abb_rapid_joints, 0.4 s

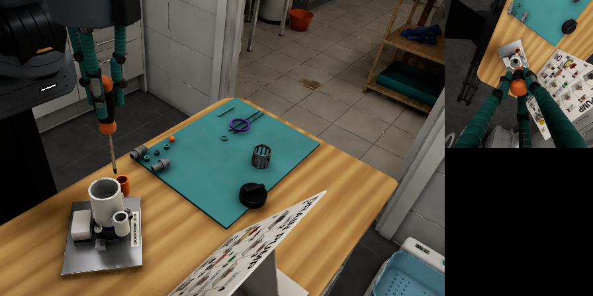R joints -32 35 -5 107 -27 93 -16, 437 74 332, 0 0 -100, 25 97 0, 31. Torso joints 777. Base. Camera 880 -180 672, -47 60 -65, 74 67 8
MoveAbsJ [-32.5,35.1,-4.8,107.4,-27.5,92.8,-15.9], vmax, fine, tool0;
g_MoveTo 30.8;
Set_torso [777.4];
Set_base [0.0,0.0,0.0];

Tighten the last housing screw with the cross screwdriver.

MoveAbsJ [-27.3,26.2,-1.8,106.3,-25.5,90.4,-44.8], vmax, fine, tool0;
g_MoveTo 18.3;
